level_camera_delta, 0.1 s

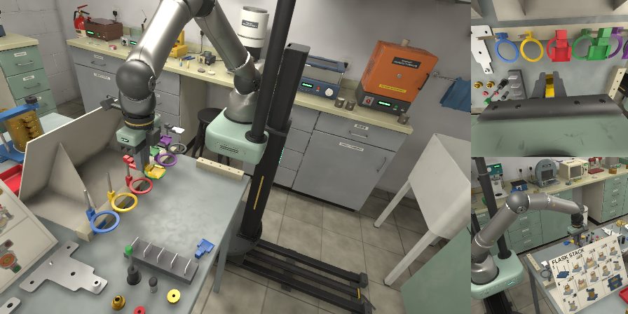R -185 423 510, -2 100 1, 27 0 96, 13. Base. Camera 591, 8 58 81, 99 -14 0

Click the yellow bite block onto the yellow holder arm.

R452498479500504502487 B500500500
